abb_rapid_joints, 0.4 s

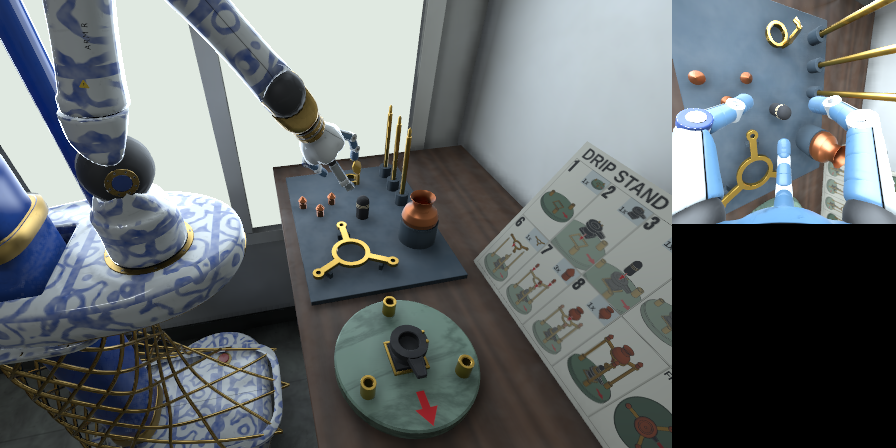R joints -21 5 -18 140 74 19 -38, 457 100 140, 46 32 -83, 83 -48 28, 69, tips 0 -47 147, 35 20 147, -35 20 147. Torso joints 496. Base. Camera 311 -586 574, 14 75 -64, 98 -19 -1
MoveAbsJ [-21.4,4.7,-17.7,139.6,73.5,18.6,-37.9], vmax, fine, tool0;
g_MoveTo 68.9;
Set_thumb [0.0,-47.1,146.7];
Set_index [34.8,20.0,146.8];
Set_middle [-34.8,20.1,146.8];
Set_torso [496.1];
Set_base [0.0,0.0,0.0];

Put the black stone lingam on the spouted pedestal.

MoveAbsJ [-17.5,15.1,-22.7,134.2,79.0,28.9,-55.0], vmax, fine, tool0;
g_MoveTo 37.9;
Set_thumb [0.0,-31.1,143.6];
Set_index [16.9,9.5,141.8];
Set_middle [-16.4,9.5,141.8];
